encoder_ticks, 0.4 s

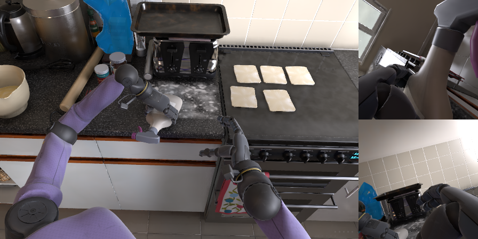R joints 108 23 -74 102 -123 34 -80, 553 102 228, -6 90 -43, 93 21 30, 83, tips 17 -11 104, 26 92 107, 7 92 107. L joints 80 56 -34 93 86 -89 -35, 589 358 73, 20 14 -97, -50 86 2, 83, tips 20 12 104, 26 -92 106, 7 -92 106. Torso joints 201. Camera 205 -114 747, 47 46 -75, 72 -69 2
3281,2311,1209,3212,647,2433,1135,83,17,-11,104,26,92,107,7,92,107,2957,2685,1663,3111,3022,1035,1645,83,20,12,104,26,-92,106,7,-92,106,201

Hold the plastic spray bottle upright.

3280,2311,1209,3213,646,2433,1136,83,17,-11,104,26,92,107,7,92,107,3040,2602,1636,3010,3005,973,1788,73,12,-21,106,26,-51,102,8,-64,106,201
